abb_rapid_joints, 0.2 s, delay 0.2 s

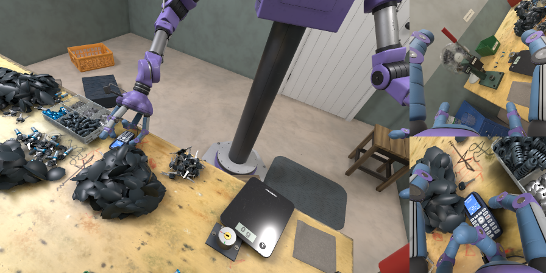R joints -17 47 91 34 -36 -139, 552 -606 21, 68 -20 -71, -68 19 -71, 69, tips 0 -115 178, 40 1 179, 0 -26 114, -40 1 179. L joints 31 20 69 121 -86 38, 761 210 325, 45 -88 -12, -89 -45 0, 195, tips 0 110 179, 110 0 179, 0 -110 179, -110 0 179. Camera 1093 -328 616, -72 3 -69, -10 98 14
T_ROB_R: MoveAbsJ [-17.3,47.4,90.7,33.5,-36.5,-138.8], vmax, fine, tool0;
T_ROB_R: g_MoveTo 69.4;
T_ROB_R: Set_thumb [0.0,-114.9,177.8];
T_ROB_R: Set_index [40.2,0.9,179.2];
T_ROB_R: Set_middle [0.0,-25.8,113.5];
T_ROB_R: Set_ring [-40.4,0.7,179.4];
T_ROB_L: MoveAbsJ [30.9,20.0,68.7,121.5,-85.6,38.2], vmax, fine, tool0;
T_ROB_L: g_MoveTo 195.4;
T_ROB_L: Set_thumb [0.0,109.8,178.8];
T_ROB_L: Set_index [109.9,0.1,178.8];
T_ROB_L: Set_middle [0.0,-109.9,178.8];
T_ROB_L: Set_ring [-109.9,0.0,178.8];

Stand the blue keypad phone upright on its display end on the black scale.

T_ROB_R: MoveAbsJ [-17.0,47.0,90.2,33.6,-36.3,-139.5], vmax, fine, tool0;
T_ROB_R: Set_thumb [0.0,-114.0,177.8];
T_ROB_R: Set_index [40.2,-0.1,179.2];
T_ROB_R: Set_middle [0.0,-25.7,113.8];
T_ROB_R: Set_ring [-39.3,-0.6,179.5];
